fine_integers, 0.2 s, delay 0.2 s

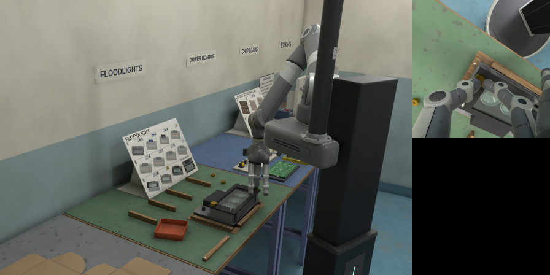R 377 -45 114, 0 -1 -100, -79 61 0, 2, tips 0 -13 176, 30 109 169, 0 12 178, -30 100 174. Base. Camera -789 1114 830, 76 -57 -31, -59 -81 4
37724,-4451,11418,13772,-28153,95,229,0,-1349,17601,3034,10908,16941,0,1210,17832,-3034,10019,17388,0,0,0

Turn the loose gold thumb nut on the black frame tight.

37815,-4433,11321,11174,-29363,81,2037,0,-2250,17581,3034,12423,15712,0,2006,17819,-3034,12429,15719,-10,0,0
